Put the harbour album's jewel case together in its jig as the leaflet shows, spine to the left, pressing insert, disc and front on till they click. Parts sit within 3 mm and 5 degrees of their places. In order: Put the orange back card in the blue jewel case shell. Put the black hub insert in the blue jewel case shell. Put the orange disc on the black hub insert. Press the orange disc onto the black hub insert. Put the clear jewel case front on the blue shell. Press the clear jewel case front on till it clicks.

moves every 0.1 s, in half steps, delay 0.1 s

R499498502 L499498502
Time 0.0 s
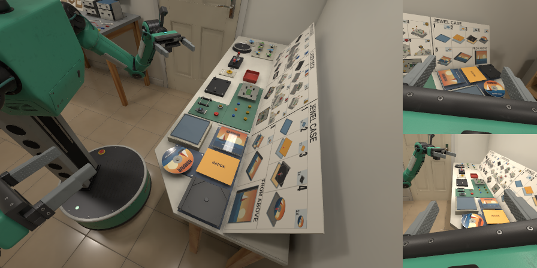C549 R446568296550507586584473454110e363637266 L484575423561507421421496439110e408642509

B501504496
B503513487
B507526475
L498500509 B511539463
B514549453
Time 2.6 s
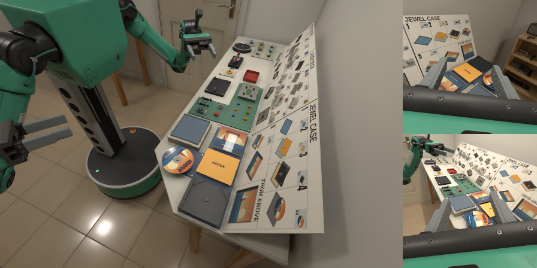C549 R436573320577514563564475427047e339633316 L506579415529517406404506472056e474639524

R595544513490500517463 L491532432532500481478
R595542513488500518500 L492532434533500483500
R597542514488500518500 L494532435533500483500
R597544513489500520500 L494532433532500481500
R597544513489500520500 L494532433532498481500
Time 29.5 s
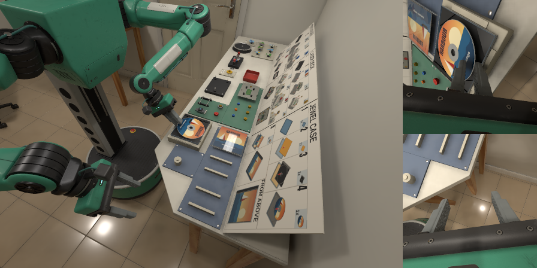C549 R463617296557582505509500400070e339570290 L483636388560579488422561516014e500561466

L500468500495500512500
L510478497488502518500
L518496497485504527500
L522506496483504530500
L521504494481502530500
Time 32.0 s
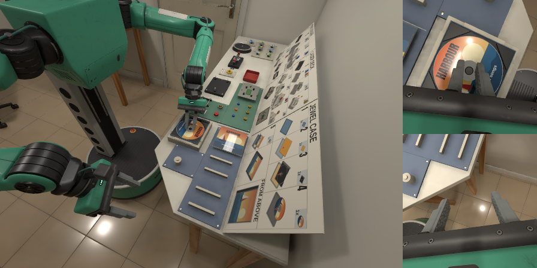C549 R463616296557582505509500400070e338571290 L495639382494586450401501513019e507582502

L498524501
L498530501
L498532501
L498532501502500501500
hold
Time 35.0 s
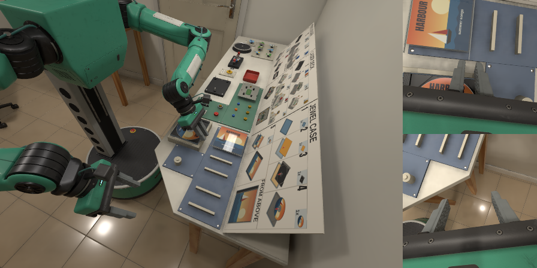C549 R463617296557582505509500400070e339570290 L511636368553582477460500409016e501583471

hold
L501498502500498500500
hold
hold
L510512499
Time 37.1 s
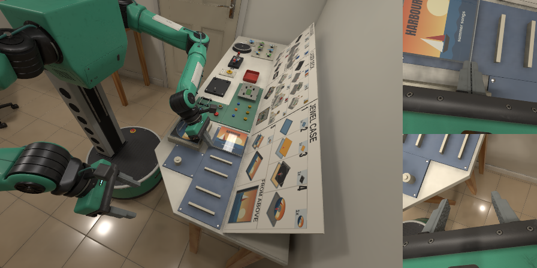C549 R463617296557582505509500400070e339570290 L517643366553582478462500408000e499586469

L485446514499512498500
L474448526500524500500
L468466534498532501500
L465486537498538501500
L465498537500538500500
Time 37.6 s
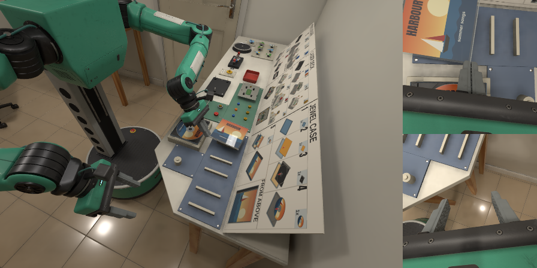C549 R463617296557582505509500400070e338570290 L512632371548582468445500416000e504581481

L467498538500538500500e513490554
L469498538500538500500
L471498539500538500500
L473498539500538500500
L475498538500538500500
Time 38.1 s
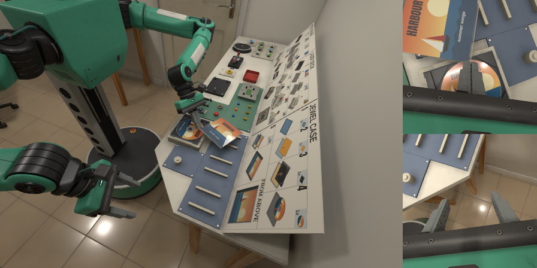C549 R463617296557582505509500400070e338571290 L503633381534582453419500441000e507580498

L477498537500538500500
L479498537500538500500
L481498534500538500500e501486548
L484498533499538498500e499486548
L487498535499538498500e498486544
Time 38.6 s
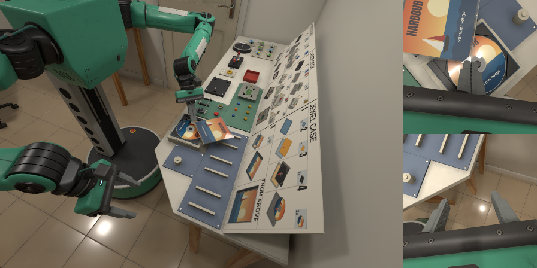C549 R463617296557582505509500400070e338570290 L498633390515582445404500474000e507577512

L487500535500538500500
L488500532500538500500
L489496528500538500500
L492498529500538500500
L493498527500538500500
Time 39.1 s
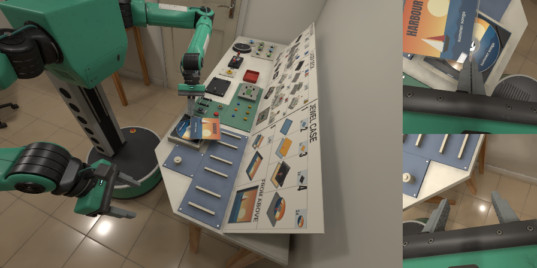C549 R463617296557582505509500400070e338570290 L494633398495582443400500509000e506575522

L494498524500536500500
L493498521500532500500
L496500516500524500500
L497500511499516498500
hold
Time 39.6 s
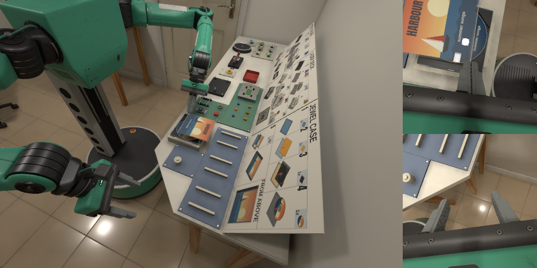C549 R463617296557582505509500400070e338570290 L493633403479582447407500536000e505577524

L499498502498502501500
hold
L499498502500500500500
hold
L490504507
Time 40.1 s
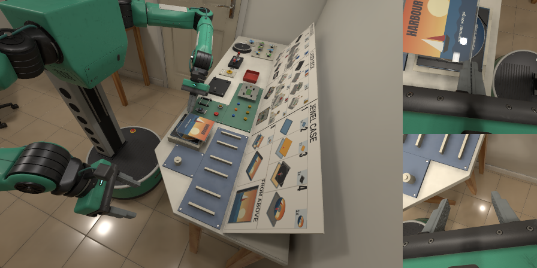C549 R463617296557582505509500400070e338570290 L493633403478582447408500538000e505577525

L478512510502500501500
L472516512503500503500
L472514512e499500498
L482512509501500502500
L491510507
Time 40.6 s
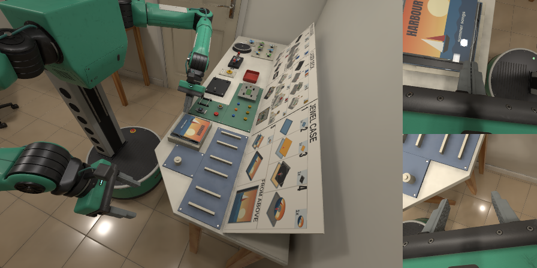C549 R463617296557582505509500400070e338570290 L488636405477582448408498538000e505577525

L493506504
L493502504
L493500504
L495500504
L495500504499500496500
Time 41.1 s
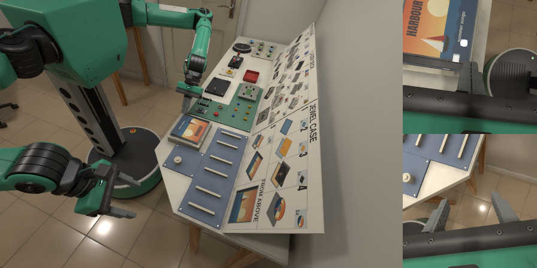C549 R463617296557582505509500400070e338570290 L486638406476582448408497538000e505578526

L497502503500500494500
L497502503501500496500
L497502503501500496514
hold
hold
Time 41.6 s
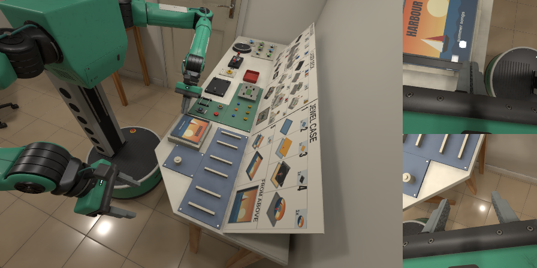C549 R463616296557582505509500400070e338570290 L486638406480583449407501538014e505577525

hold
L502498499
L504484493500498500500
L507472481500496500500
L517476450499488502500
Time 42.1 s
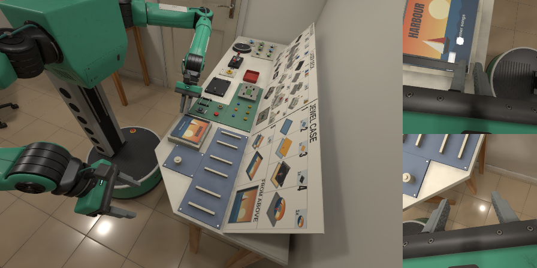C549 R463617296557582505509500400070e339570290 L487636404481584448407501537014e505576523

L529488419497482503536
L530496415496482501500
L526498430498484501500
L517498456498488501500
L510498475
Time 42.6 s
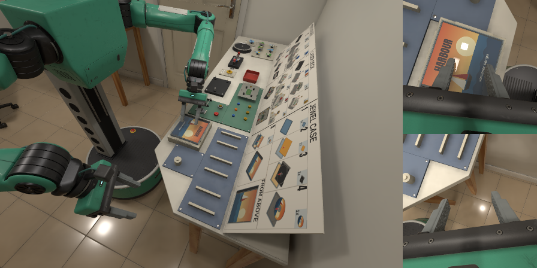C549 R463617296557582505509500400070e339570290 L494634385487582445403500523050e507577507

L505498488498496499500
hold
L499500502500500500500
hold
hold
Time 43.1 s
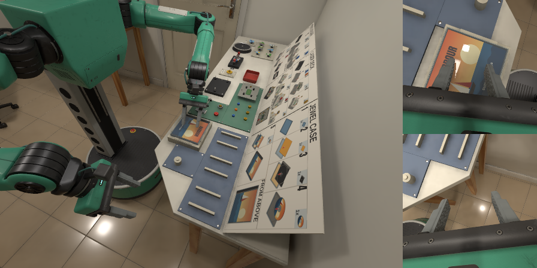C549 R463617296557582505509500400070e338570290 L495635383488582444402500522050e507577506

L499504502
L499512504
L499514504
L501512502e499504498
L498512501e500502492
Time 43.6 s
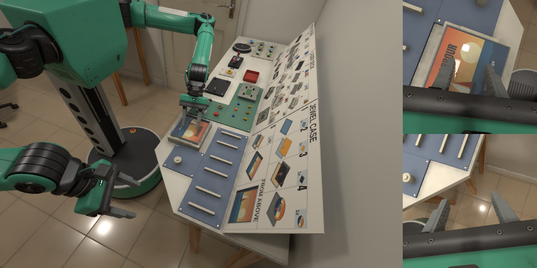C549 R463617296557582505509500400070e338570290 L495638383488582444402500522050e507578505

L498514501
L498518501
L498524501
L498530501
L498532499
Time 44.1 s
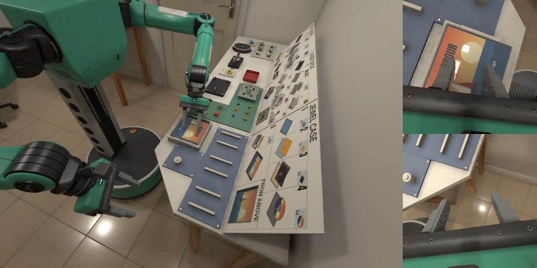C549 R463616296557582505509500400070e339570290 L495638383488581443402500522050e507579505

hold
hold
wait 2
L498514501
L499492504502500499525
L503456520
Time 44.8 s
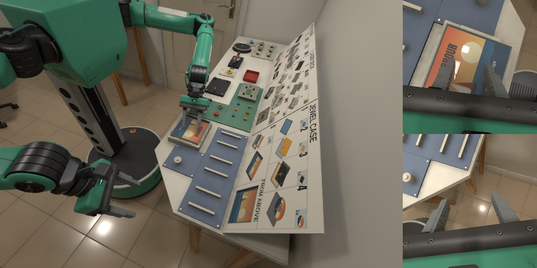C549 R463617296557582505509500400070e339570290 L495638383487582444402500522050e507579506

L509422541
L516418566
L522434581
L526444586e489466582
L525448584e485470581
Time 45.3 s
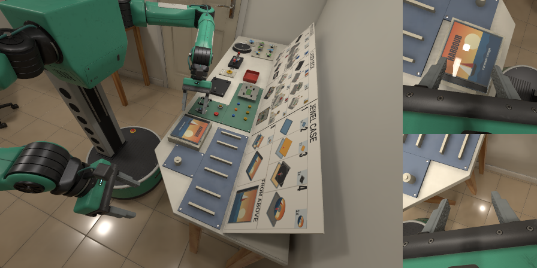C549 R463616296557582505509500400070e338571290 L499621398488582444402500521075e506569524

L523454575
L519462561
L512476542
L507484525
L503494512
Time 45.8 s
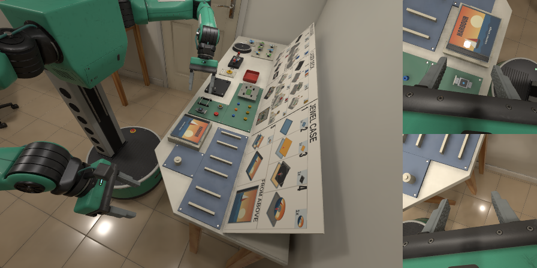C549 R463616296557582505509500400070e338570290 L504612414488582444402500522075e502566537

L499498504
hold
hold
hold
hold
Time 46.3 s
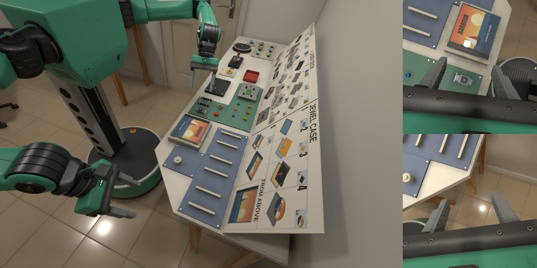C549 R463617296557582505509500400070e338570290 L504611414488582444402500522075e502566538

hold
hold
hold
hold
hold
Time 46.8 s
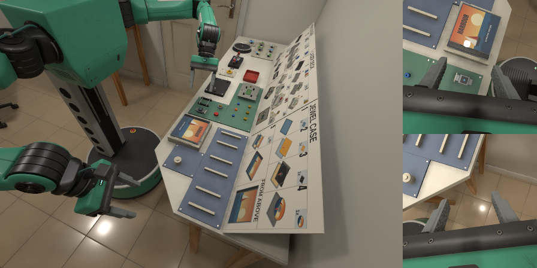C549 R463617296557582505509500400070e338570290 L504611414487582444402500522075e502566538

done
